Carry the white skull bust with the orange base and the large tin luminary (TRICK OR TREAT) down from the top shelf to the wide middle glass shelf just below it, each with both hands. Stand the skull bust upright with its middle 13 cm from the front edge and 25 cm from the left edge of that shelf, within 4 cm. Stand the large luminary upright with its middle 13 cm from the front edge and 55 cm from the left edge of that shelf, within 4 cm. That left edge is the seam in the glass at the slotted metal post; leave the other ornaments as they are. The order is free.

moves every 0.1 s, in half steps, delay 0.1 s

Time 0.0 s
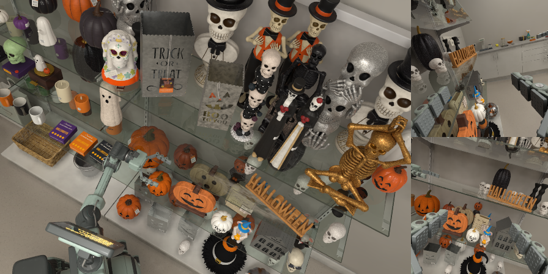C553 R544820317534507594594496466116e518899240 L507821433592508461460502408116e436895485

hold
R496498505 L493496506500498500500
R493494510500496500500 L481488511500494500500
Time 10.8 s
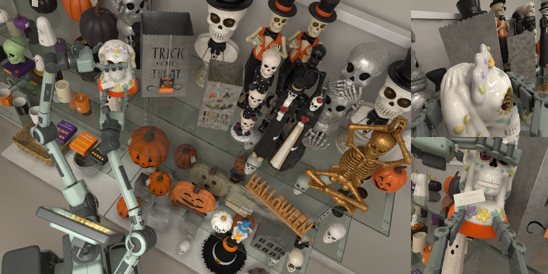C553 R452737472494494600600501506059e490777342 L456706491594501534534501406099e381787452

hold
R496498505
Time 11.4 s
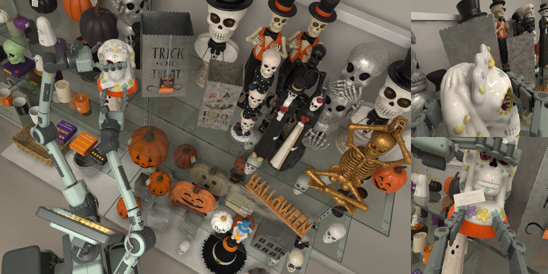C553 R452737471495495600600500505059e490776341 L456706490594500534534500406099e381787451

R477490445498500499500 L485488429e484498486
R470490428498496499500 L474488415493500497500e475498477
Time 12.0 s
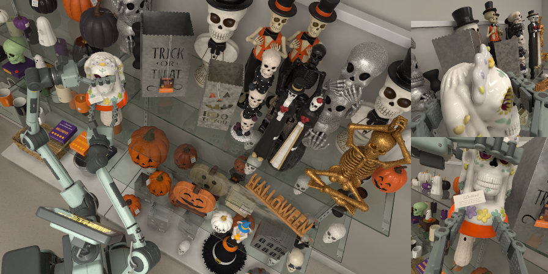C553 R443737448488499599599501512059e499773324 L446706466591499542542501409099e370790443

R485560491496470498500 L476558480493476497500
R493572506496470498500 L485572495493476497500
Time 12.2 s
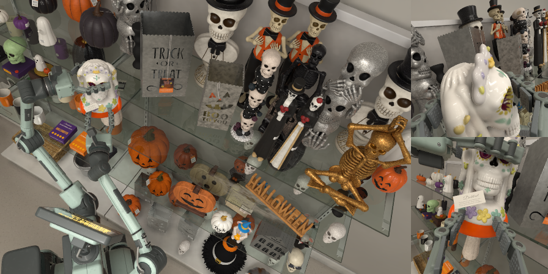C553 R441740445480501598598500520059e502775324 L443709464587499549549501413099e368792443

R495580511498470499500 L488580501492476498500
R495588511498470499500 L491588500492476498500
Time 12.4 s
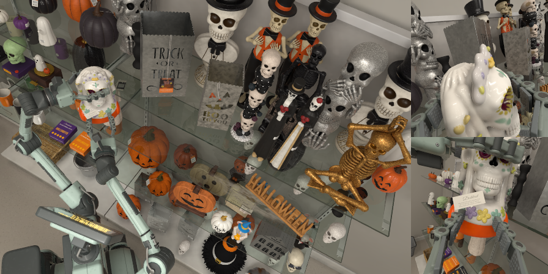C553 R441751445468503595595501532059e512784327 L440720464580498560560501420099e361801444

R495594506499472497500 L492594498492478498500
R494596499499476497500 L494596493493484497500
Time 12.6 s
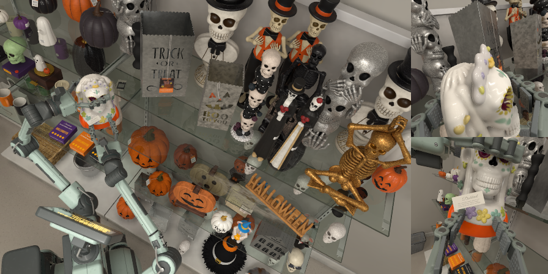C553 R442758446461504592592501539059e515788328 L439727464576498565565501424099e359804445

R490596493499482497500 L495596487493488497500
R491596491499488497500 L499594484493492497500e492554521
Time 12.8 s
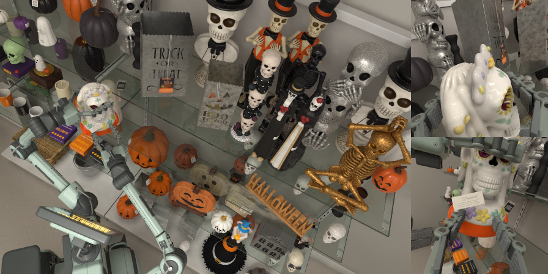C553 R442769446454505589589501546059e521797330 L438738464571498571571501429099e357811447

R494596490498490499500 L504594486491494496500
R499596502 L512596499
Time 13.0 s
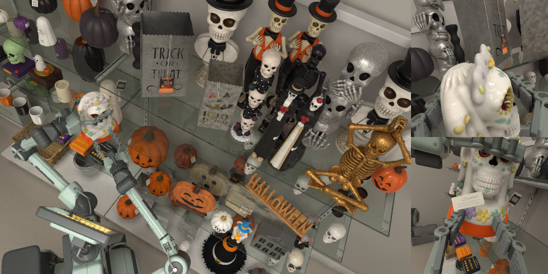C553 R442780445451506587587500549059e525802330 L438749463568498573573501432099e355818449

R505596513 L517594510493502497500e508574535
R509592524501500498500e516564523 L523590522493504497500e519578540
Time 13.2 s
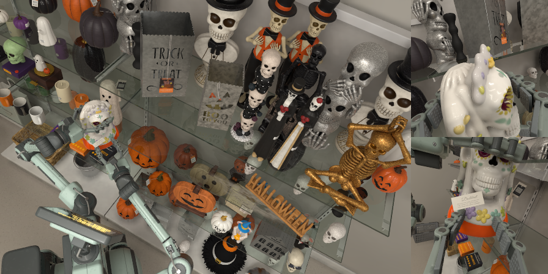C553 R443791445449506586586501551059e528808330 L438760463567498574574501433099e356826454

R514586531501502498500 L530586530493506497500e536582550
R525576541498504499500e506536516 L544574538493508497500e538578542
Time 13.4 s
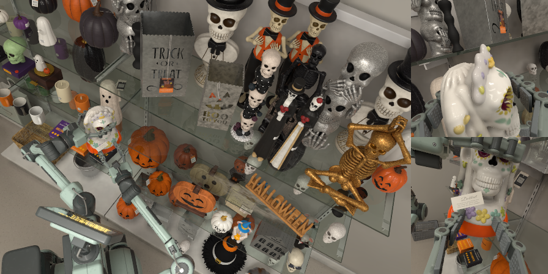C553 R445801447450506587587500550059e531816332 L440770465568498573573500432099e359836459

R535566547498508499500e504558524 L557562542493512497500e519570516
R545548550500512500500e502564528 L567546545493514497500
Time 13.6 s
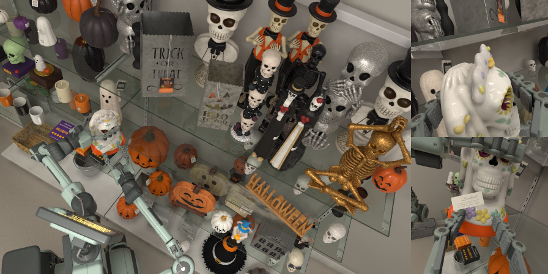C553 R449810452453507588588500547059e532821333 L445779470570499571571501430099e363846464

R553534552500514500500 L576530549493516497500
R559518552501514498500 L583514550493518497500
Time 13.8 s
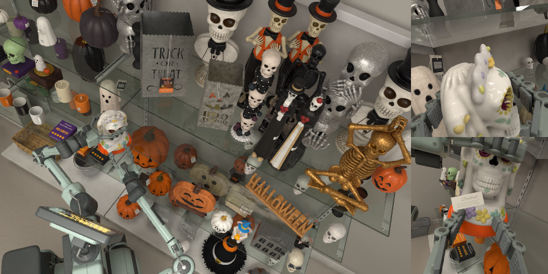C553 R457816458459507591591501541059e532830337 L454786477575499566566501425099e363853463

R561508553501516498500 L584504546493520497500
R564504552500518500500e492508516 L588500544493520497500
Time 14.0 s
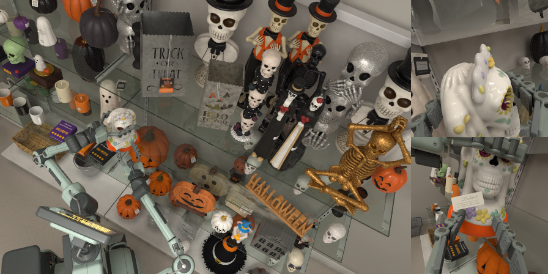C553 R463818463463508593593501537059e532831337 L461787482578500562562501422099e363854463

R565502550502518501500e493506514 L589498542494520495500
R568502548503518499500e492508516 L590498538494520495500e539482534
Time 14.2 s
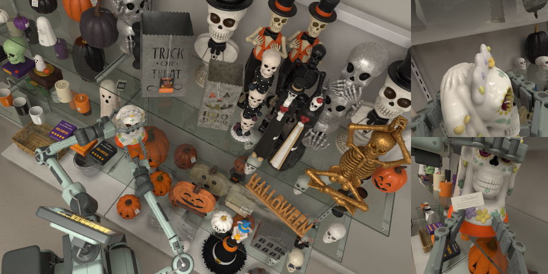C553 R470818468471508595596501530059e531832339 L470788487583500556556501417099e366852466

R567506545501518498500 L589502535494520495500e544482534
R561506540500516500500 L581502529493518497500e538486531
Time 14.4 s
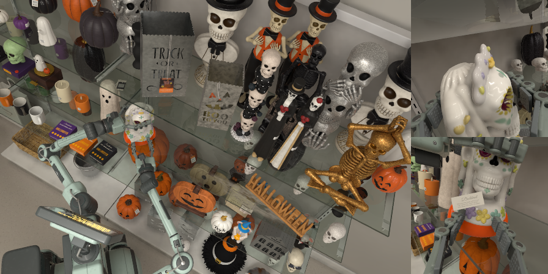C553 R479818473478508597598501522059e531833340 L480788492587500550550501413099e369850469

R549504532502512501500 L568500521493516497500e536484526
R534504522503510499500 L550498510495512496500e525492518
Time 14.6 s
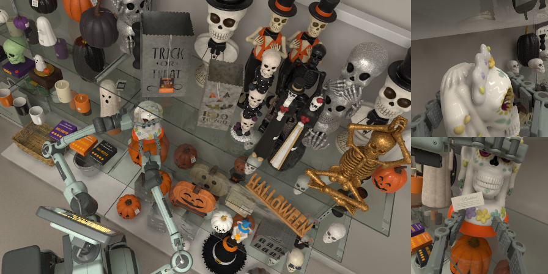C553 R488820479486509599599501514059e530834342 L491789497591501542542500409099e375848473

R520506514503508499500 L534500503495510496500
R508514511 L520510500
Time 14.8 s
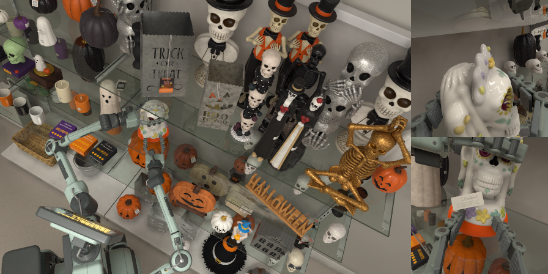C553 R492821480490508599600500510059e529836343 L496790499592500539539501408099e376847474

R503522508 L512518497
R498520504 L509516495
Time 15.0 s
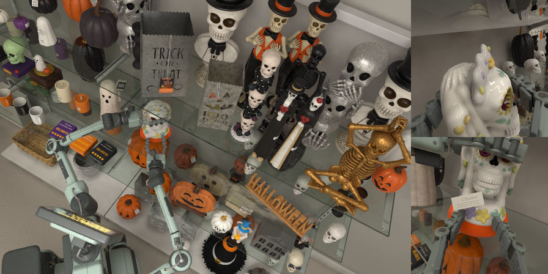C553 R494823481492508599600500508059e529838343 L497792500593500537537501407099e375847473

R495512502 L503508493
R492504503 L502500492
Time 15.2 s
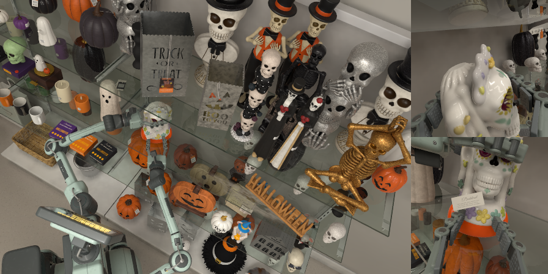C553 R494825481492508599600501508059e529840343 L498794500593500537537501407099e375848473

R494504504500498500500 L501500494
hold
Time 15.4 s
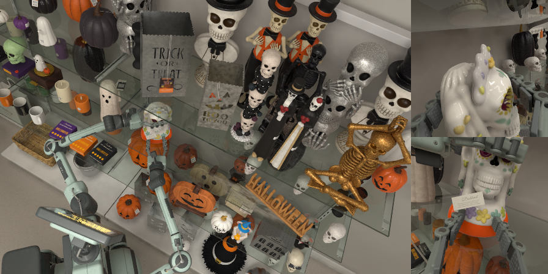C553 R494825481492508599600500508059e529840343 L498794500593500537537501407099e375847473

hold
R494504504500498500511 L501500494493502497517
hold
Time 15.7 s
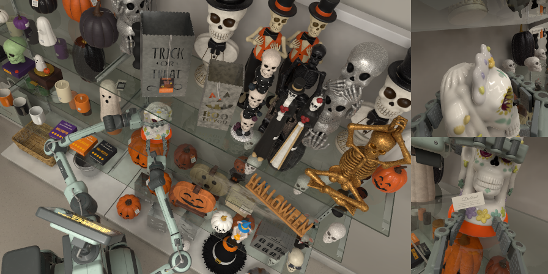C553 R494825481492508599600500508059e529840343 L498794500593500537537501407099e375847473

hold
hold
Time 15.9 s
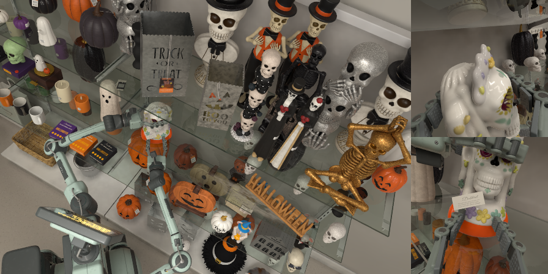C553 R493825481491508599600500509065e529841344 L498794500593500537537501407099e375847473

hold
hold
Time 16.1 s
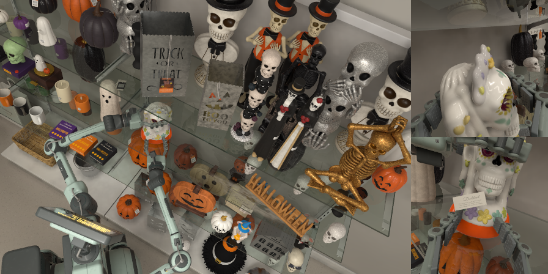C553 R493825481491507599600500509070e529841344 L498794499593500536536499407108e375848473

hold
hold
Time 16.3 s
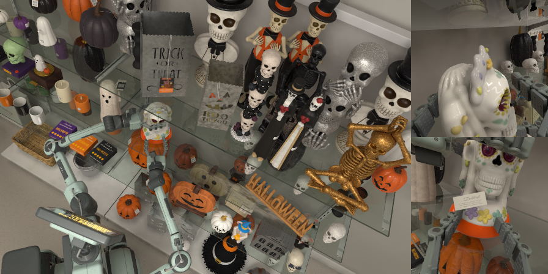C553 R493825481491508599600500509070e529840344 L498794499593500536536498407116e375848473

R500500500 L497500501
R500500491 L483500494
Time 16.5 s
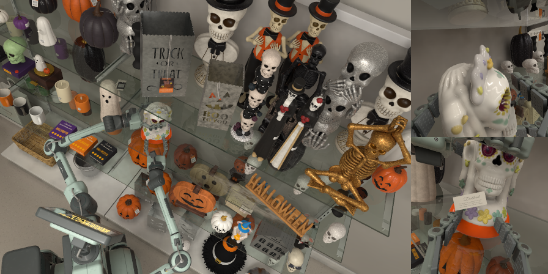C553 R493825481491508599600500509070e529840344 L498794499593500537536498407116e375848473

R502498477 L464500487
R503496461 L440498476
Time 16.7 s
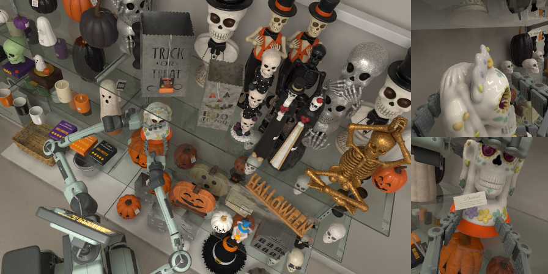C553 R493825480491508599600500509070e530841342 L495794498593500537537497407116e371849471

R504494449 L424498469e455528459
R506488435 L415494464504500502500e456536457
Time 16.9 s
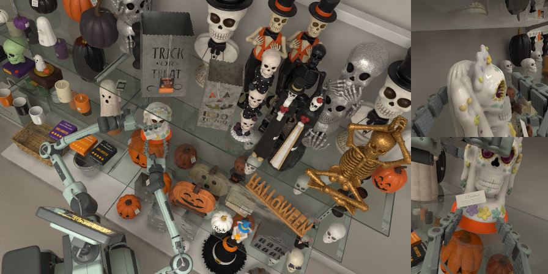C553 R494825475491508599600500509070e533842337 L488794495593500537537497407116e366852466

R509480425502498501488 L411490465507500503488e461538457
R507470428503498499500 L411480465514500504500e468534461
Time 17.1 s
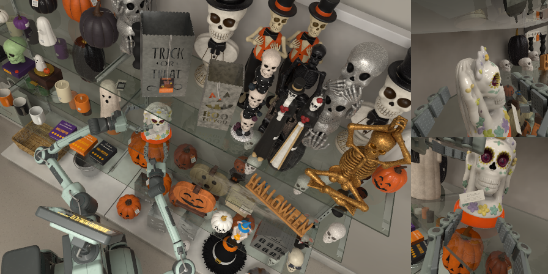C553 R495823467491507599600500509070e536842330 L478794491593499537537499407116e361856461

R507456439504498497470 L414470466520500505469e481528471
R506446454505496498500 L416462467524500505500e492526483
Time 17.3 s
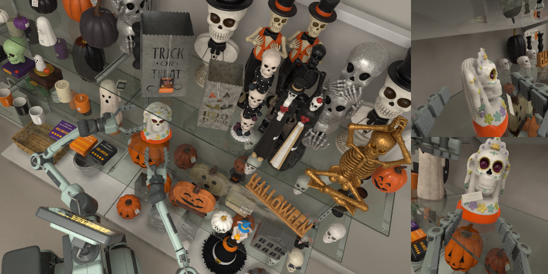C553 R495821461491506599600500510070e537841327 L470792488593499537537503407116e360858459

R505440465507496499460 L420456469528502506460
R503434475507496499462e504460473 L425450471532502508460
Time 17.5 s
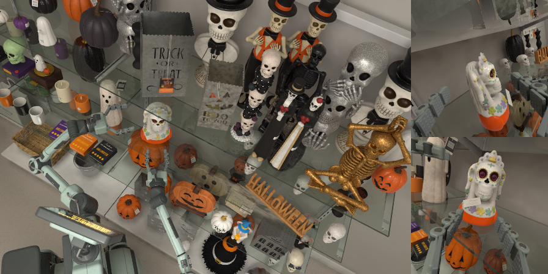C553 R496815456489505599599499511062e539838322 L461788484593497537537513408112e358861456

R504432482509496500461e500452476 L429446473534500507460
R505432489510496498500e497454483 L434446476534498507468
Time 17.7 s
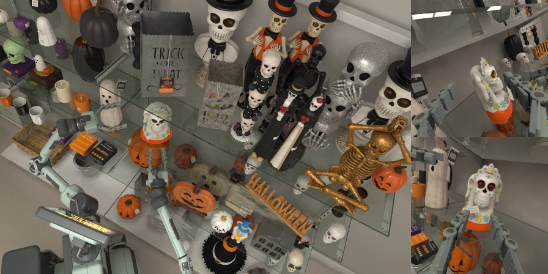C553 R496808453488502599599498512036e539834319 L452782481593495536536525410087e359862456

R505432494508496497478e494456489 L438446477534500507471
R503428495507496499500 L442444482534500507500
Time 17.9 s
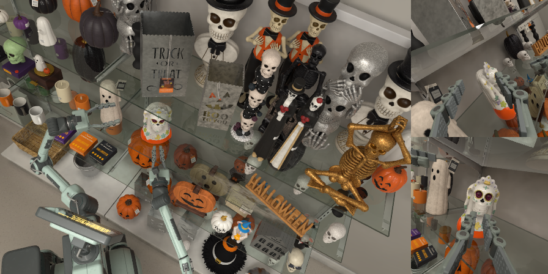C553 R497798451486498599599497514009e539826317 L443775477593492536536540416050e360860459

R502428492507496499500 L446442488535500505500
R502426490507498499500 L452440493537502506500
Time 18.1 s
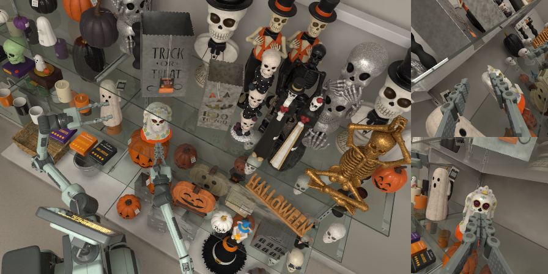C553 R497792451485496599599496515000e538823316 L438770476593491535535549420044e361859460

R501426487507498499500e486448487 L459438498534504507500
R500422487507498499500e483442481 L463436507534506507500
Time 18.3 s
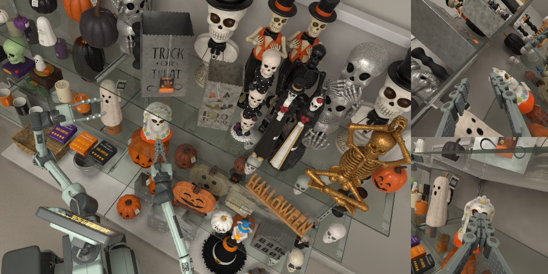C553 R497782449484493598599495516000e536815314 L431762475594488532532563430044e365852465

R501420483 L468434516534508507500
R498420481503500499500 L480432528532510506500
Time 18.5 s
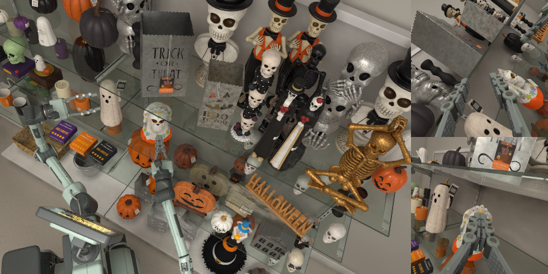C553 R497775448483491598598494517000e535811313 L428757475595488529529571436044e366849466

R497416479 L492430540531512506500
R500416480502502501500 L507432552531512506500
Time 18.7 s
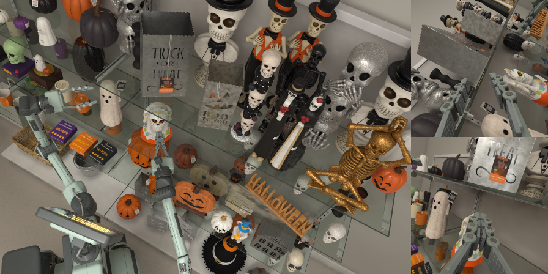C553 R497766446483490598598494517000e532806311 L425749478596488524524579444044e369842468

R502416486 L521434559531508506500
R506418496503504504500 L535436561530500507500
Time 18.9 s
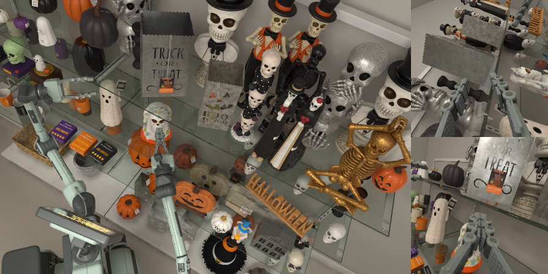C553 R497754443483489598599494516000e530800312 L426740485598489516518588455044e369829467

R513420506506506505500 L546440562529494509500
R516422514507508503500 L555444561530490512500
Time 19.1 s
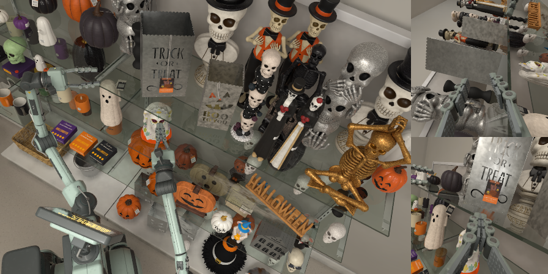C553 R498747443484489598599495515000e528799313 L430735490598490515515592463044e369825466

R519424520507508503500 L562448560528486511500
R519428525509508504500 L568452558527482513500
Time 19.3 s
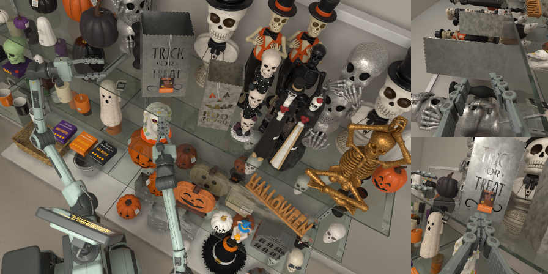C553 R499739444487486598599496512000e525795317 L435729497598494516510596474044e371814464

R523432526511508505500 L570456557524480514500
R522442524509508504500 L564464548521482512500
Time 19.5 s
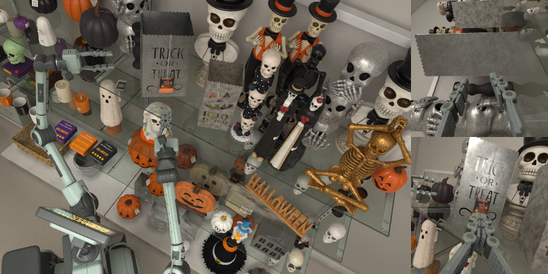C553 R501730447490483598600497510000e522793321 L443723503598498521506599484044e375804461

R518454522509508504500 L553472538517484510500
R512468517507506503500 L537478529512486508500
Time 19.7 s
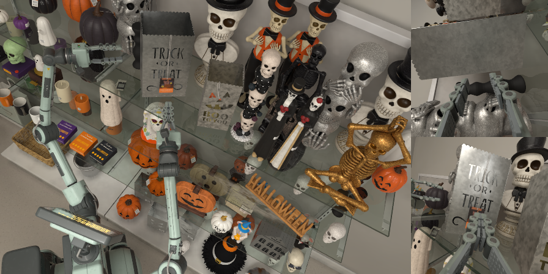C553 R504723451494480598600499506000e517790327 L452719510596502529500600494044e382793458

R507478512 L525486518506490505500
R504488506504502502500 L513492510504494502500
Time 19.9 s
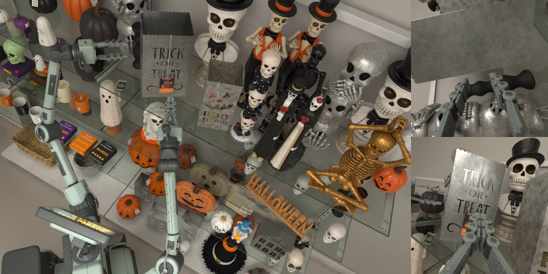C553 R505720452495478597600500505000e516789328 L455717512595503532497600497044e383791457

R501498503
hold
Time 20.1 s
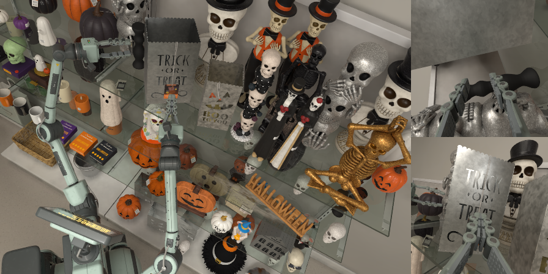C553 R506719453496477597600501504000e515789329 L457716513594504534496600499044e385790457

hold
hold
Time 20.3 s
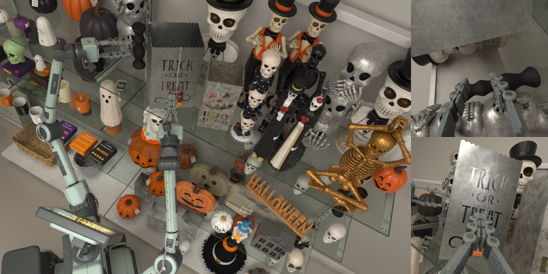C553 R506718453496476597600501504000e515789329 L456716513594504535496600499044e385790457

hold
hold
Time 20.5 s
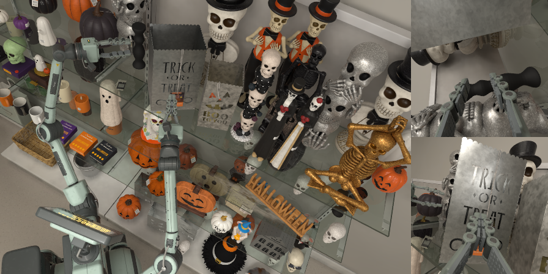C553 R506719453496476597600501504000e515789329 L456716513594504535497600499044e384790457

R501498503498502499500 L518500491499504502500
R502498505 L538498480499506502500
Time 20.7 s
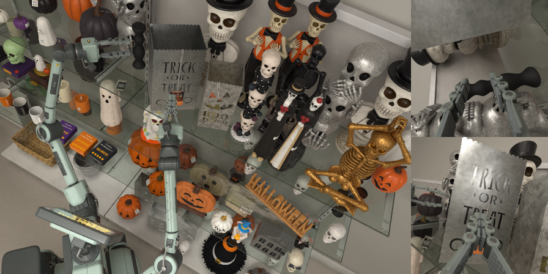C553 R506719453496476597600501504000e515789329 L456716513594504535497600499044e384790457

R503500508496502500500 L560500471500508504500
R505500509496504500500 L573502466500512504500
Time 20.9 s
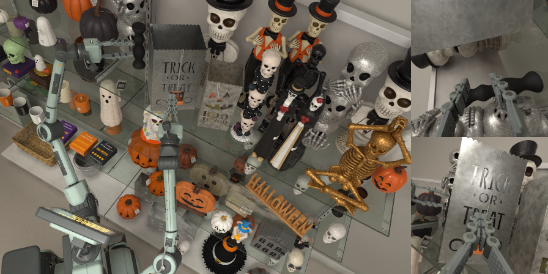C553 R506718454497478597600500503000e514788330 L462716511595505532495600499044e387788457

R504498511496504498500 L578504470498514504500
R503500512496504498500 L575506478497512505500
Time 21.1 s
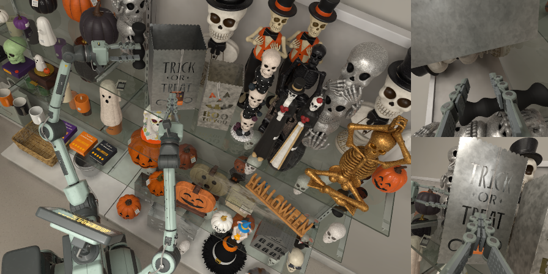C553 R506718454498479598600500502000e513787331 L469716507596506528494600499044e388787457

R503500512496504500500 L574508488498512504500
R504498511496504500500 L572506498499510502500
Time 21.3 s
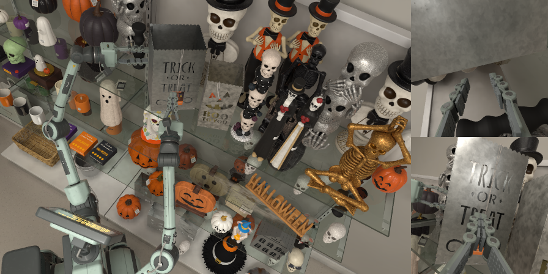C553 R507718456499481598600500500000e511787332 L477717505597509524491600498044e392785457

R504498511 L569508508499506502500
R503500512 L567508512
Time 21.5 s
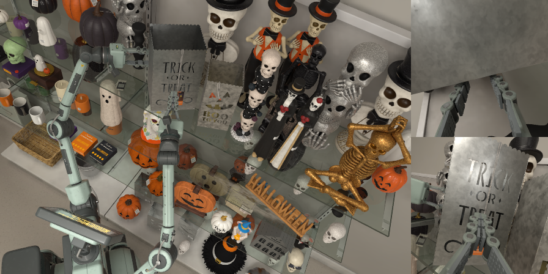C553 R507718457501482598600500499000e510786333 L485717505598510520490599498044e397784458

R504500511 L561506511
R501500507 L550504510
